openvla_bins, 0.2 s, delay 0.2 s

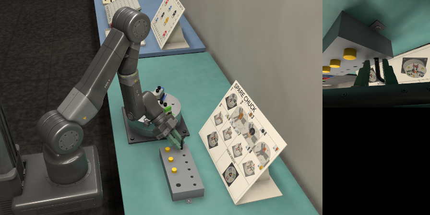R 76 152 1472, 62 77 13, 49 -51 71, 24. Base. Camera 1051, 0 -81 -59

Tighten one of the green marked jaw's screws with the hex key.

119 116 126 128 128 128 55 128 128 128
